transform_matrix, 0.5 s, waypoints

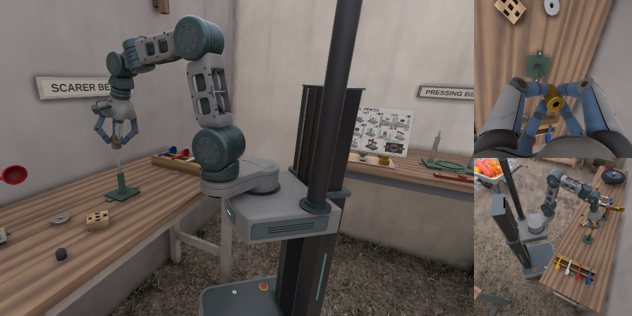R 527 -196 215, 23 -19 -95, 25 -94 25, 27, tips 0 -23 156, 23 0 155, 0 23 156, -23 0 156. Base. Camera 311 680 444, -24 -91 -33, -97 24 4
matrix: 0.940 0.249 0.234 0.527 0.296 -0.935 -0.195 -0.196 0.170 0.252 -0.953 0.215; gripper: 0.027; thumb: 0.000 -0.023 0.156; index: 0.023 0.000 0.155; middle: 0.000 0.023 0.156; ring: -0.023 0.000 0.156
base: 0.000 0.000 0.000

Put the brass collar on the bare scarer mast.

matrix: 0.940 0.248 0.235 0.527 0.296 -0.935 -0.197 -0.197 0.171 0.254 -0.952 0.175; gripper: 0.013; thumb: 0.000 -0.014 0.151; index: 0.006 0.000 0.148; middle: -0.001 0.006 0.147; ring: -0.005 0.000 0.147
base: 0.000 0.000 -0.001
